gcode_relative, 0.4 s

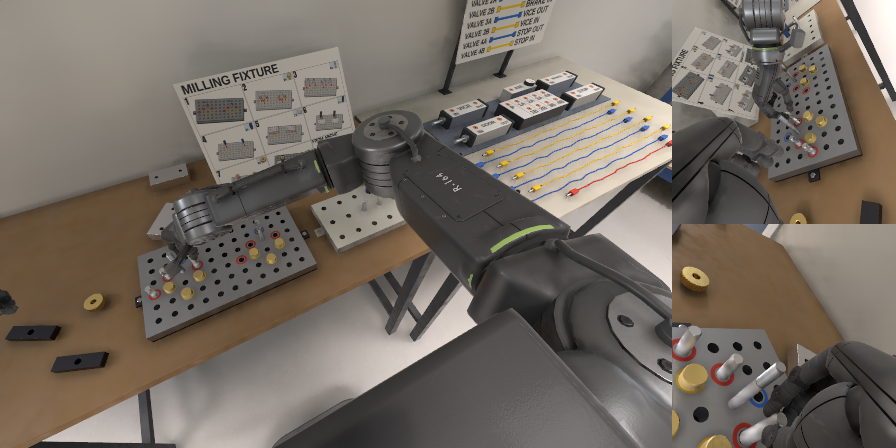R 537 95 71, 5 3 -100, 82 57 6, 4, tips 13 32 104, 20 48 105, 6 48 105, -9 35 47, -18 35 43. L 429 338 209, 0 0 -100, -42 91 0, 81, tips 13 10 103, 18 -89 104, 3 -90 105, -11 -90 102, -24 -88 86. Base. Camera 121 -31 581, 55 -28 -79, -45 -89 0

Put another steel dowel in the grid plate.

T1 G91 G1 X-1.0 Y-0.4 Z-8.2 A0.0 B0.0 C0.0 S0.0
